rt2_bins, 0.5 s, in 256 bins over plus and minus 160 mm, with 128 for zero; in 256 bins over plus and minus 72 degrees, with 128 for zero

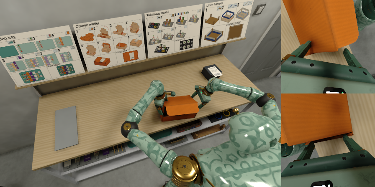R 560 -57 85, 2 39 -92, 100 -5 0, 95. L 544 184 125, -9 -29 -95, -85 52 -8, 107. Base. Camera 11 435 1007, 60 -10 -79, -17 -98 -1

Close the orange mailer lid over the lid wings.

0 128 128 128 128 128 128 33 106 121 149 154 140 158 10 128 128 128
